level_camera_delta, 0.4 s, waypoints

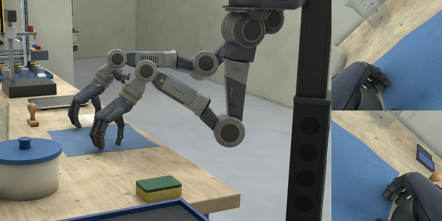R -257 479 1739, 1 100 0, -91 1 -41, 42, tips 15 18 125, 21 75 125, 4 76 125, -12 76 122, -27 77 109. L -163 479 1527, 1 100 0, 91 -1 40, 43, tips 15 -18 124, 21 -75 125, 4 -75 125, -13 -76 121, -27 -78 109. Camera 1401, 0 24 97, 100 -1 0

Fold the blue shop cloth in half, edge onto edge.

R501506500500500500501t500500500i500499500m500500500r500501500l500500500 L501507500500500500499t500500500i500501500m500500500r500500500l500500500
